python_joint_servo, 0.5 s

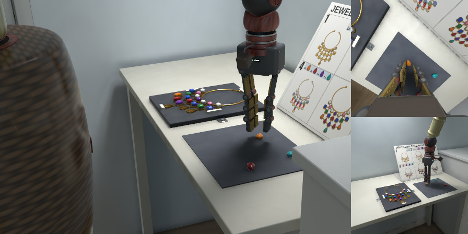R joints -7 42 37 77 1 23 -25, 613 78 830, 0 0 -100, 53 -85 0, 22. Torso joints 373. Camera 57 -674 1246, 39 83 -39, 89 -44 -6
arm.servo_j([-0.130, 0.733, 0.643, 1.353, 0.011, 0.405, -0.439])
arm.gripper.move(0.022)
torso.move(0.373)

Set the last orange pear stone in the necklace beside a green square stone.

arm.servo_j([-0.134, 0.746, 0.647, 1.344, 0.008, 0.391, -0.430])
